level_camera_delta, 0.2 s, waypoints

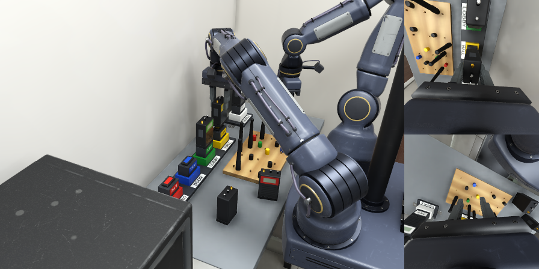R 272 591 1135, 0 100 0, 7 0 -100, 40. L 62 600 1184, 0 100 0, -90 0 44, 35. Base. Camera 763, 0 52 86, 100 -1 0

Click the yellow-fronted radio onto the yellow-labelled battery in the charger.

R500500500 L500507499500500500465 B500500500
